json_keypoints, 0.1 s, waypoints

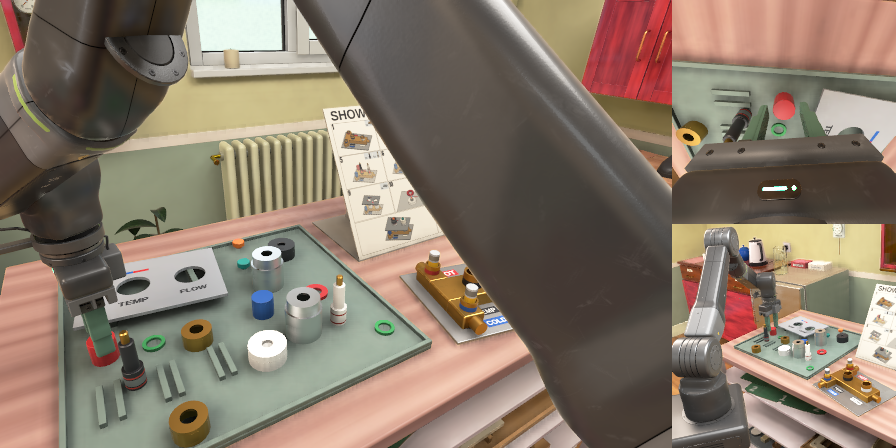R 360 558 50, 0 0 -100, 75 67 0, 44. Base. Camera -36 252 418, 89 1 -45, 3 -100 3
{"arm": {"points": [360.1, 557.5, 169.5, 335.9, 536.3, 49.5, 384.0, 579.2, 49.5]}, "base": [0.0, 0.0, 0.000]}

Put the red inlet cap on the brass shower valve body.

{"arm": {"points": [359.1, 558.3, 154.3, 335.6, 536.9, 34.2, 383.8, 579.6, 34.4]}, "base": [0.4, 0.0, 0.001]}
